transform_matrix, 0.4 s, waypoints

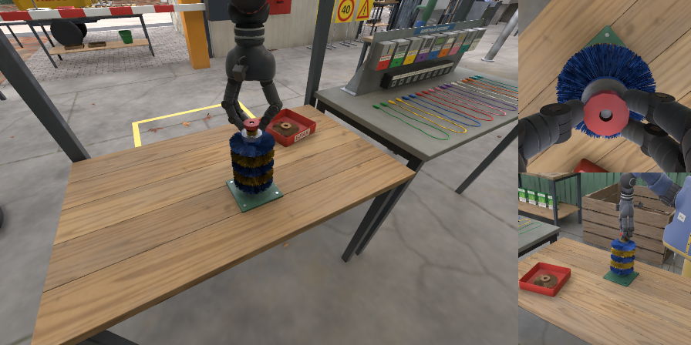R 629 -7 263, 0 0 -100, 36 93 0, 32, tips 0 -29 176, 15 26 178, -15 25 177. Camera 138 -7 535, 73 -3 -68, -4 -100 0
matrix: -0.935 0.356 0.000 0.629 0.356 0.935 -0.001 -0.007 0.000 -0.001 -1.000 0.263; gripper: 0.032; thumb: 0.000 -0.029 0.176; index: 0.015 0.026 0.178; middle: -0.015 0.025 0.177

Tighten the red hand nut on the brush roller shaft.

matrix: -0.410 0.912 -0.002 0.629 0.912 0.410 0.001 -0.004 0.002 -0.002 -1.000 0.263; gripper: 0.017; thumb: 0.000 -0.006 0.168; index: 0.015 0.009 0.172; middle: -0.015 0.010 0.172
